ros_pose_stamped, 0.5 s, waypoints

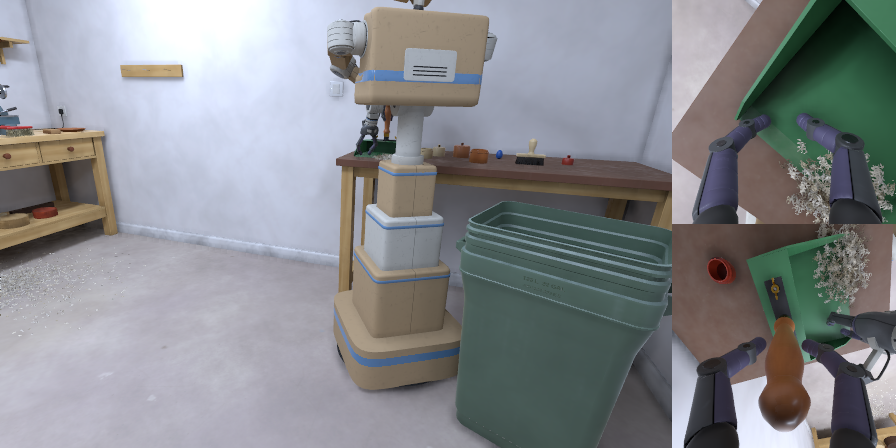R 480 -90 1044, 0 0 -100, -60 80 0, 41, tips 0 -29 146, 0 29 147. L 418 43 879, 31 5 -95, 15 -99 0, 30, tips 0 23 146, 0 -23 147. Base. Camera -1359 620 1116, 92 -22 -32, -23 -97 2
right_pose: {position: {x: 0.4795, y: -0.0896, z: 1.0441}, orientation: {x: 0.315, y: -0.949, z: 0.002, w: 0.000}}
right_gripper: {position: 0.0414}
right_thumb: {thumb_x: 0.0000, thumb_y: -0.0291, thumb_z: 0.1457}
right_index: {index_x: 0.0000, index_y: 0.0288, index_z: 0.1465}
left_pose: {position: {x: 0.4180, y: 0.0429, z: 0.8794}, orientation: {x: -0.984, y: -0.076, z: -0.158, w: 0.012}}
left_gripper: {position: 0.0299}
left_thumb: {thumb_x: 0.0000, thumb_y: 0.0232, thumb_z: 0.1463}
left_index: {index_x: 0.0000, index_y: -0.0233, index_z: 0.1469}
base: {forward: 0.0000, left: 0.0000, turn_left: 0.000}

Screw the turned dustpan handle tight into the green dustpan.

right_pose: {position: {x: 0.4801, y: -0.0892, z: 1.0443}, orientation: {x: 0.787, y: -0.617, z: 0.001, w: 0.002}}
right_gripper: {position: 0.0417}
right_thumb: {thumb_x: 0.0000, thumb_y: -0.0288, thumb_z: 0.1457}
left_pose: {position: {x: 0.4169, y: 0.0442, z: 0.8737}, orientation: {x: -0.985, y: -0.075, z: -0.155, w: 0.016}}
left_gripper: {position: 0.0309}
left_thumb: {thumb_x: 0.0000, thumb_y: 0.0239, thumb_z: 0.1468}
left_index: {index_x: 0.0000, index_y: -0.0235, index_z: 0.1476}
base: {forward: 0.0000, left: 0.0001, turn_left: 0.000}
